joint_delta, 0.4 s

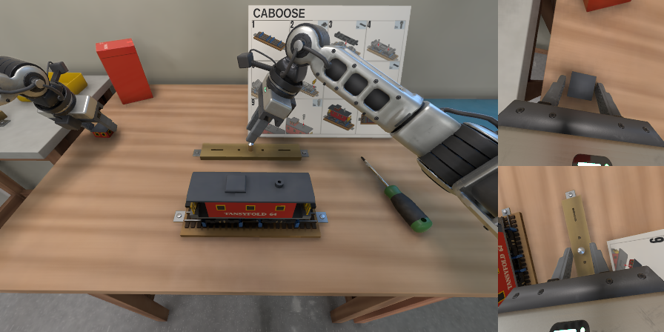R joints 69 19 -58 79 -100 87 -36, 513 -8 69, 1 45 -90, 100 -2 0, 33. L joints 91 60 -104 75 -94 51 16, 593 409 25, 47 -3 -88, -5 -100 0, 56. Torso joints 455. Base. Head 0 48. Camera 119 0 386, 67 0 -74, 0 -100 0

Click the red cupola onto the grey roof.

L498500500500499497501500 B500500500
